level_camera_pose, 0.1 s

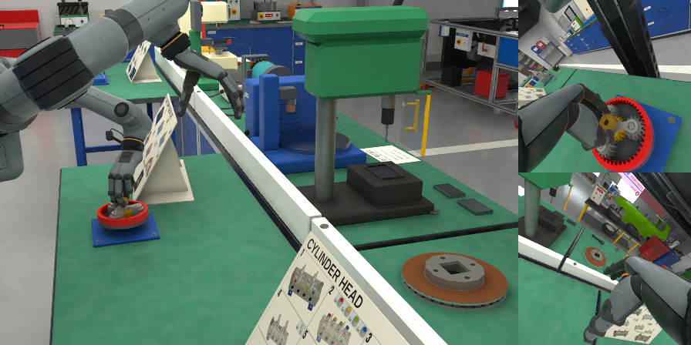R -106 304 1220, 0 100 0, 100 0 2, 96, tips 17 -13 122, 29 106 123, 6 107 125, -18 107 121. L -389 641 1558, 1 100 0, 21 0 98, 25, tips 15 -25 123, 25 -69 125, 6 -66 125, -14 -43 56. Base. Camera 1559, 0 34 94, 100 1 0
R474576555500600500600500502096t500500500i500500500m500500500r500500500 L403660639501600500521500598025t500500500i500500500m500500500r500500500 B500500500

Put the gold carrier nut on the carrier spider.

R473576555500600500600500502096 L402660640500600500490500600026t500501500i500499500m500499500
